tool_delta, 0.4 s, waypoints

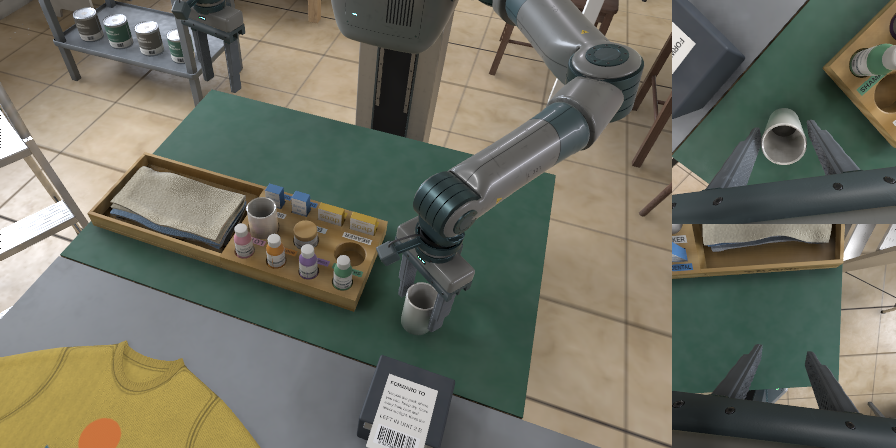R -237 651 975, 0 100 0, -84 0 54, 66. L 160 765 476, 1 100 0, -54 0 84, 70. Camera 1579, 1 76 65, 100 -2 0

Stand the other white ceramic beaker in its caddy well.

L500500500500500500492
